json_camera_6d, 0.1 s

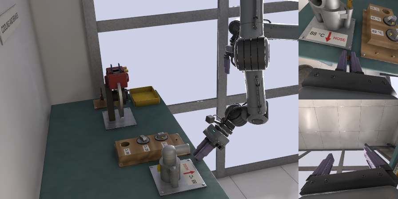R 427 -150 1623, 7 92 40, -92 21 -32, 94. L 183 209 1239, -67 73 11, -25 -37 90, 14. Base. Camera 715, -7 -92 -40
{"right": {"position": [0.427, -0.150, 1.623], "rotation": [0.379, 0.342, -0.860, -0.923, 0.210, -0.323], "gripper": 0.094}, "left": {"position": [0.183, 0.209, 1.239], "rotation": [-0.694, -0.576, -0.431, -0.253, -0.365, 0.896], "gripper": 0.014}, "base": [0.000, 0.000, 0.000]}

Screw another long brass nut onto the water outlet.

{"right": {"position": [0.427, -0.150, 1.623], "rotation": [0.379, 0.342, -0.860, -0.923, 0.210, -0.323], "gripper": 0.094}, "left": {"position": [0.183, 0.208, 1.239], "rotation": [-0.695, -0.576, -0.431, -0.253, -0.366, 0.896], "gripper": 0.008}, "base": [0.000, 0.000, 0.000]}
